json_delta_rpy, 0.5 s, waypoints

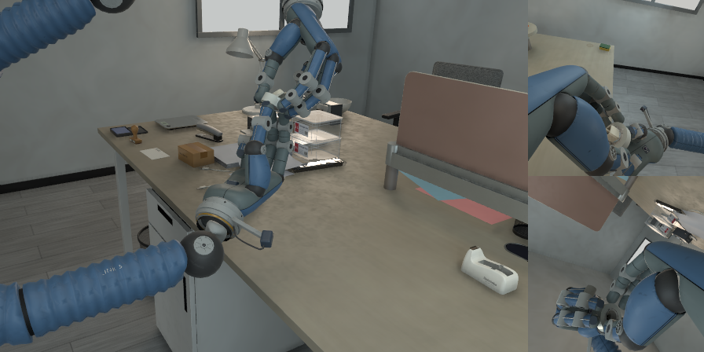R 774 351 385, 7 40 91, 18 90 -41, 32, tips 27 47 197, 42 103 199, 11 106 199, -18 64 106. L 782 362 421, -42 -46 -78, -85 50 16, 47, tips 27 -39 198, 42 -111 200, 11 -112 199, -19 -69 90. Camera 968 -557 625, -21 91 -37, 97 23 2

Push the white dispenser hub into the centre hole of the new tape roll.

{"right": {"position": {"x": 0.2, "y": 0.4, "z": -0.2}, "rotation": {"roll": -0.1, "pitch": -0.1, "yaw": 0.0}, "grip": 0.30, "thumb": {"thumb_x": -0.6, "thumb_y": -7.5, "thumb_z": 0.6}, "index": {"index_x": -1.0, "index_y": 7.0, "index_z": 0.0}, "middle": {"middle_x": 0.2, "middle_y": 5.2, "middle_z": 0.0}, "ring": {"ring_x": 0.0, "ring_y": 0.0, "ring_z": 0.1}}, "left": {"position": {"x": -0.3, "y": -0.6, "z": 0.4}, "grip": 0.21, "thumb": {"thumb_x": 0.0, "thumb_y": -7.1, "thumb_z": -1.1}, "index": {"index_x": -0.2, "index_y": 1.7, "index_z": -0.3}, "middle": {"middle_x": 0.0, "middle_y": 4.1, "middle_z": -1.1}, "ring": {"ring_x": 0.0, "ring_y": 0.4, "ring_z": 0.2}}}
